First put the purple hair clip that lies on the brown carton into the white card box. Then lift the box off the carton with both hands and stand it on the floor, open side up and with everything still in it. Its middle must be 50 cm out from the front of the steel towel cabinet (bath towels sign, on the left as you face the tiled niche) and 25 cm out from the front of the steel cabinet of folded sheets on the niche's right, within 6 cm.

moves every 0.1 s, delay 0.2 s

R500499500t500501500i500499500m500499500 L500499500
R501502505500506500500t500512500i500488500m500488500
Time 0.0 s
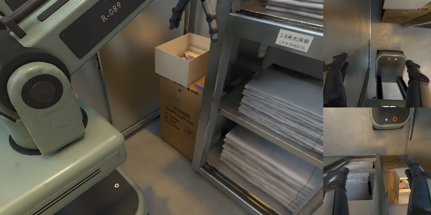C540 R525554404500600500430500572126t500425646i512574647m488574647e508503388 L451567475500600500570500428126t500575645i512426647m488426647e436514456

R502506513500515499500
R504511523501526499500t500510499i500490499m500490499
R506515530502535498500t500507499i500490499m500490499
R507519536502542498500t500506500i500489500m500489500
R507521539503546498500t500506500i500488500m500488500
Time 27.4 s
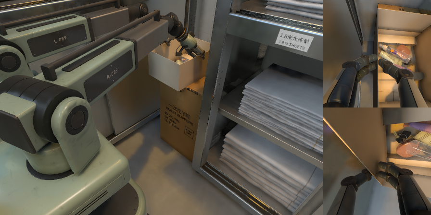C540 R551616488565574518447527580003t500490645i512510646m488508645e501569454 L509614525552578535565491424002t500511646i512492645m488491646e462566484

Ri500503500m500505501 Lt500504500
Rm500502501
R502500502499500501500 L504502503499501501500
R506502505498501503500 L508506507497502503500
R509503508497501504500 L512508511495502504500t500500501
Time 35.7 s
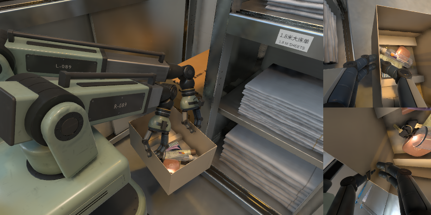C540 R493661375476573435589543515003t500488646i512506645m488510645e495606396 L536663409514582445415482451000t500507645i512493646m488493646e505605434

L499497502
R501504499 L499499502
R501508499e513514502 L499503502e500504502
R501513499e512519502 L499507503e500509503
R501517499e512524501 L499512503e500514503
R501522499e512528501 L498517503e500519503
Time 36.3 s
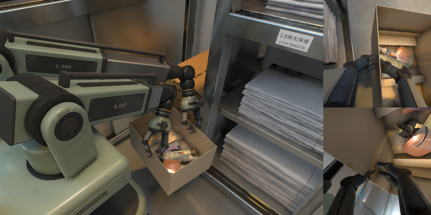C540 R493662375476573436589543515003t500488646i512507645m488510645e495606396 L536663408514582445415482451000t500507645i512493646m488493646e505605434

R501526498e512532502 L498522502e499523502
R500529498e512535501 L498525502e500525502
R501529498t500533479m500481494e512536501 L499525502e500526502
R501529499e512536502 L499524502e500525502
R501528499e512534502 L499522502e500524502
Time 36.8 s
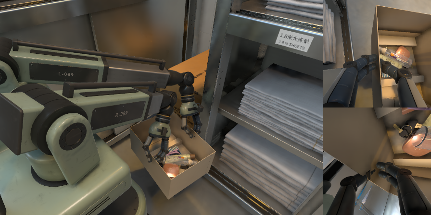C540 R493670375476573436589543515003t500488646i512506645m488510645e495615396 L536672409514582445415481451000t500507645i512493646m488493646e505614434

R500525499e512531502 L498519502t500474484i500522488e500520502
R500524499e512531501 L498519502e499521502
R500527499e512534501 L498522502e499524502
R501529499e512536501 L499524502e500526503
R501529498e512535502 L499524502e500525502
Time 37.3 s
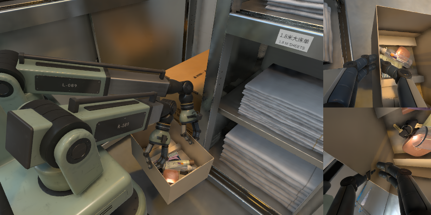C540 R493681375476573436589543515003t500488646i512507645m488510645e495625396 L536682408514582445415481451000t500507645i512493646m488493646e505624434

R501526498e513532502 L499521502e500522503
R501527498e512533501 L498522502e500524501
R501529499e512535502 L498524503e500525503
R501527499e512534502 L499522503e500524502
R501528499e512534502 L499523503e500525503
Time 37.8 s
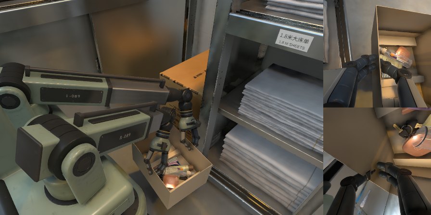C540 R493691375476573436589543515003t500488646i512507645m488510645e495636396 L536692408514582445415481451000t500507645i512493646m488493646e506635434

R500526499e512532502 L499521502e500523502
R500527499e512533502 L498521502e499523502
R500527498t500534478i500487494m500481494e512533502 L498522502e499523502
R501529498e512535501 L499524502e500526502
R501527498e512533502 L499522502e500524502
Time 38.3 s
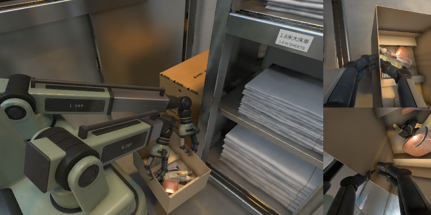C540 R493702375476573436589543515003t500488646i512507645m488510645e495646396 L536704409514582445415481451000t500507645i512493646m488493646e506646434

R501528499e512535502 L499523502e500524502
R501528499e512534502 L498523502e500525501
R501530499e512536502 L498525503e500526503
R501529499e512535501 L498524502e500526503
R501527499m500482495e512534501 L499522502e500524503
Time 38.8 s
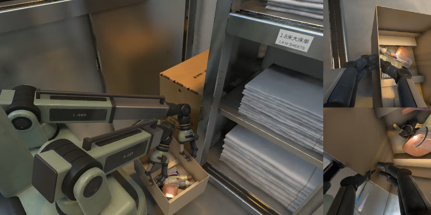C540 R493712375476573436589543515003t500489646i512507645m488510645e495657396 L536714408514582445415481451000t500507645i512493646m488493646e506656434

R501527499e511534502 L499522502e500524502
R501528499e511535502 L499523502e500525502
R501530498e512536501 L498525502e499527502
R501530499e512536502 L498525502e499526502
R501527499t500534477i500486495m500479492e511533502 L498522502e499524502
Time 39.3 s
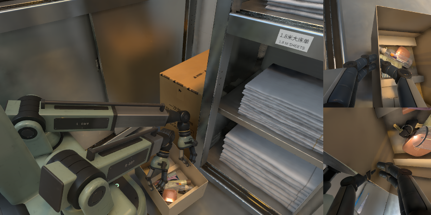C540 R493724375476573436589543515003t500489646i512507645m488511646e495668396 L536726409514582445415481451000t500507645i512493646m488493646e506667434

R501524499e511530502 L499519502e500521502
R501522499e512528502 L499517502e500519502
R501523499e511530502 L499518502e500520502
R500525499e512531502 L498520502e499522502
R500527499e511534502 L498522502e499524501
